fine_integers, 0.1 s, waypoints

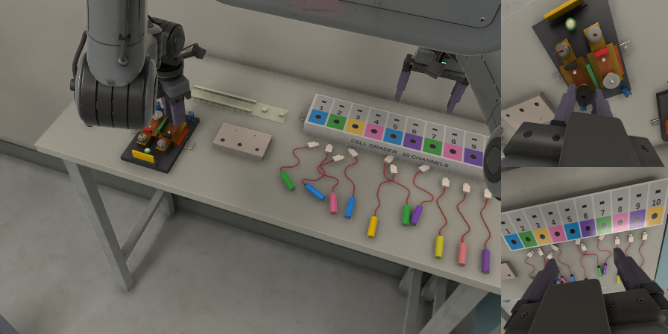R 367 -153 185, 0 0 -100, 0 -100 0, 94. L 252 371 62, 0 0 -100, 58 82 0, 30. Base. Camera -435 -39 819, 61 20 -77, 33 -94 2
36704,-15344,18486,-31413,-2,-4,9400,25243,37140,6220,9475,29932,-24,3037,0,0,0

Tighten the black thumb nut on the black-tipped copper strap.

36693,-15373,18424,-31415,-2,-1,9400,25275,37097,6133,9685,29930,22,3037,2,56,0
